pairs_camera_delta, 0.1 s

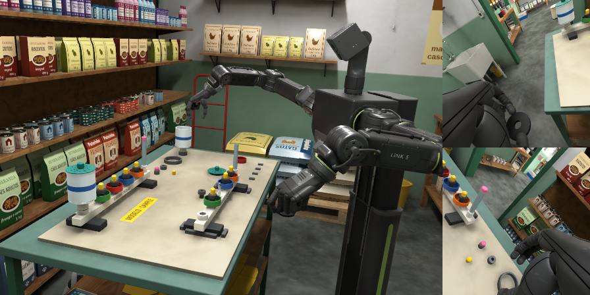R -105 -135 1656, -5 96 28, -100 -5 -3, 43, tips 12 12 104, 20 67 105, 6 67 106, -8 33 56, -18 33 50. L 145 147 860, -11 88 45, 95 -4 31, 18, tips 14 -18 91, 14 -59 92, 5 -38 54, -9 -35 48, -18 -35 44. Base. Camera 598, 5 -96 -28

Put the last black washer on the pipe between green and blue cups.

R: position x=+0 y=+0 z=+0 rotation rx=-0.1 ry=+0.0 rz=+0.1 grip=-1 thumb thumb_x=+0 thumb_y=+0 thumb_z=+0 index index_x=+0 index_y=+0 index_z=+0 middle middle_x=+0 middle_y=+0 middle_z=+0 ring ring_x=+0 ring_y=+0 ring_z=+0 little little_x=+0 little_y=+0 little_z=+0 | L: position x=-22 y=-9 z=+68 rotation rx=+0.0 ry=+9.3 rz=+2.8 grip=-15 thumb thumb_x=+0 thumb_y=-2 thumb_z=-2 index index_x=+1 index_y=+5 index_z=-2 middle middle_x=+0 middle_y=+0 middle_z=+0 ring ring_x=+0 ring_y=+0 ring_z=+0 little little_x=+0 little_y=+0 little_z=+0 | base forward=+0 left=+0 turn_left=+0.0
